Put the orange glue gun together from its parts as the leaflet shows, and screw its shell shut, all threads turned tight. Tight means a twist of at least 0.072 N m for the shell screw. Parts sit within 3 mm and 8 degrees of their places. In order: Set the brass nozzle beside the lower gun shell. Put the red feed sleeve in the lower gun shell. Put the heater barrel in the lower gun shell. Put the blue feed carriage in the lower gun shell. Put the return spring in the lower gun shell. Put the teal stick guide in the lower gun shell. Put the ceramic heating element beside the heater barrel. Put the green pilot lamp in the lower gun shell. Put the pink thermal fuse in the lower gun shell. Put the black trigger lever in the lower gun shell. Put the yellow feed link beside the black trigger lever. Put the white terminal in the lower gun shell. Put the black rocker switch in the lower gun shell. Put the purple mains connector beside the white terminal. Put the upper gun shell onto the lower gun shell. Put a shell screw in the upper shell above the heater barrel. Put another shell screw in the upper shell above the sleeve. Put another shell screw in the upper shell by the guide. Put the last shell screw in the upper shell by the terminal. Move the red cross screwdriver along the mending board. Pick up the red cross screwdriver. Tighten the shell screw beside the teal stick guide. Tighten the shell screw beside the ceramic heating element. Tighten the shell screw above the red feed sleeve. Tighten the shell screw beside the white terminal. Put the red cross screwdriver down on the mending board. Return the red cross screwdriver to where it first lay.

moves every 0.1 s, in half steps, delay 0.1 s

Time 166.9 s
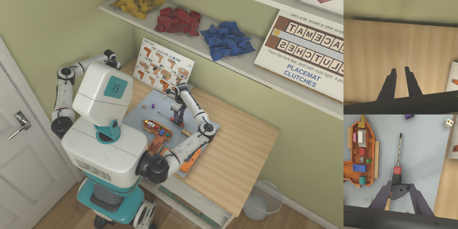C553 R521817483501600501573499568051e553752415 L418815547500600500537500593025e371737489

R429502437498590502500
R429500437498590502500
R431500437498588502500e500508498
R431502439498588502500e498506502
R431502439500588502500
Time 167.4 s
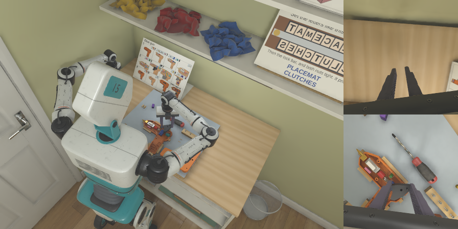C553 R502817466500600500600500492051e555754413 L418815547500600500537500593025e371737489

R435502441500582502500
R449500455498564502500 L500500500
R465502471498544502500
R484510486498522500500
R495514495500508500500
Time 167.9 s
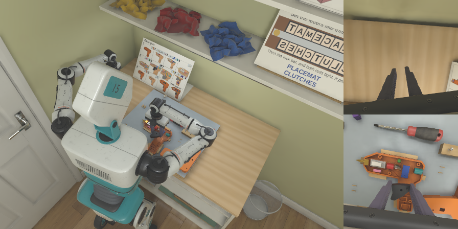C553 R490818456500600500583500444051e553758415 L418815547500600500537500593025e371737489

R500510500
R500504500
hold
hold
R500510500
R500518498
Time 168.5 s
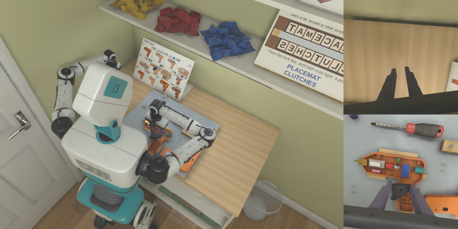C553 R490819456500600500582500443051e553759414 L418815547500600500537500593025e371737489

R500520498
R500516500
R500514500
R500510500
R500510500
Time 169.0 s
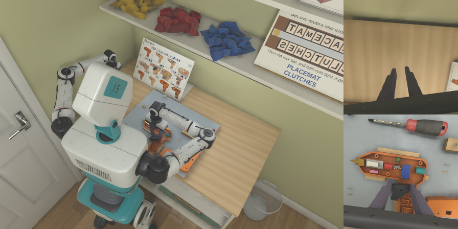C553 R490824455500600500582500443051e553761414 L418815547500600500537500593025e371737489

R500510500
R500510500
R500508500
hold
hold
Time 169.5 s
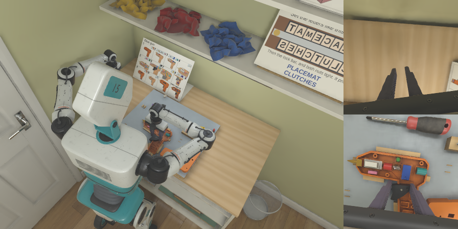C553 R490826455500600500582500443051e552762413 L418815547500600500537500593025e371737489

R500500500500500500510
R500500500500500500506
hold
hold
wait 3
R500490500
